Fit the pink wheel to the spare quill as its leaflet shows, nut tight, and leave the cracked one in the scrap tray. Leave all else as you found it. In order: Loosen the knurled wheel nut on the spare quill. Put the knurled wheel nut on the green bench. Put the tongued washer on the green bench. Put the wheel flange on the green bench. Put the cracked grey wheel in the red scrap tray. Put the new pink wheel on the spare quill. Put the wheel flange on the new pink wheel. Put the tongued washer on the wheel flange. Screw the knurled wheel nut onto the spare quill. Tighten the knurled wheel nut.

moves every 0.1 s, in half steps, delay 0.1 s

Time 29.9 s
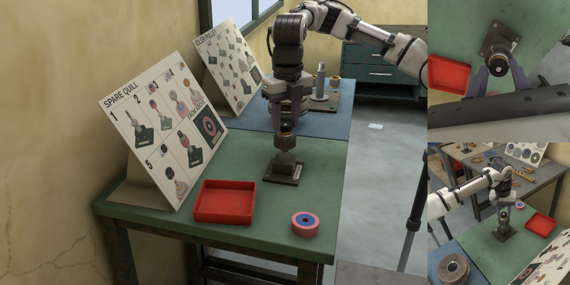C528 R538601457500600500599500516039e579551537

R500500500500614500500
R500500500500616500500e498504501
R500500500500616500500e498502501
R500500500500614500500
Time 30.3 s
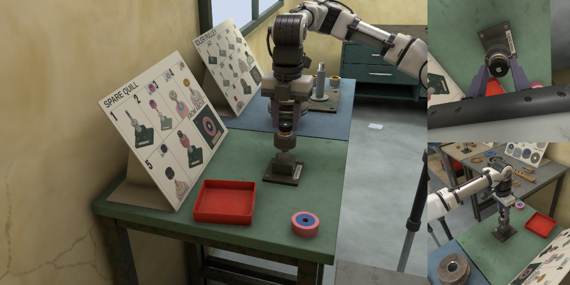C528 R538601457500600500579500438039e578551537

R500500500500614500500e500502500
R500500500500616500500
R500500500500616500500e496510502
R500498500500616500500
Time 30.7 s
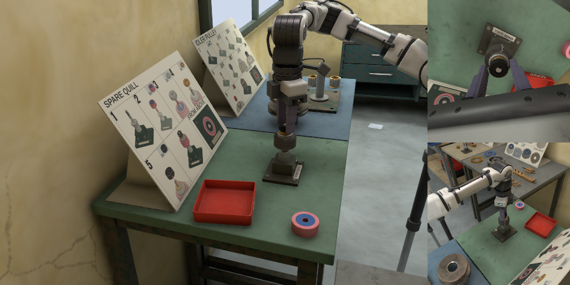C528 R538601457500600500507500400039e578551537

R500500500498614501500
R500500500501614502500e503498501
R500500500500616500500
R499502498500616500500e496510500
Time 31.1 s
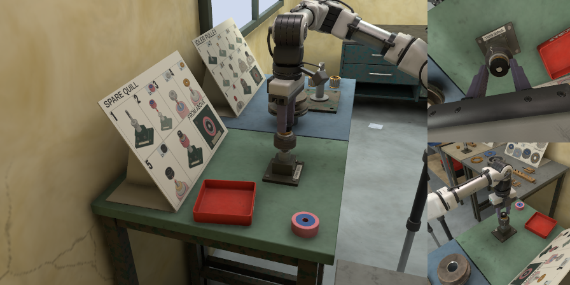C528 R538601457500600500432500427039e579550537

R498500501500616500500
R500500500500614500500
R501500502500608500500
R501500502500570500500
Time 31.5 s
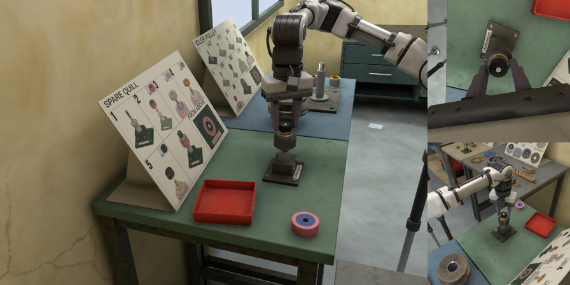C528 R538601457500600500400500500039e580548536

R500500500
hold
R500500500500500500461
hold
R500500500
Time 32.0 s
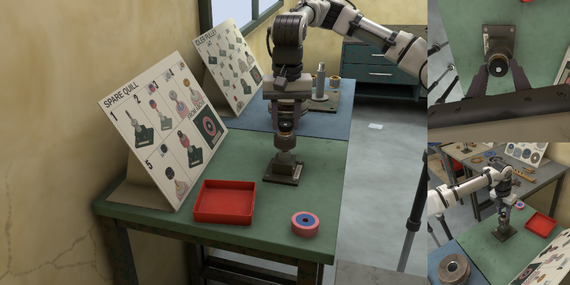C528 R538601457500600500401500512039e580547536

hold
hold
hold
R500500500500492500500
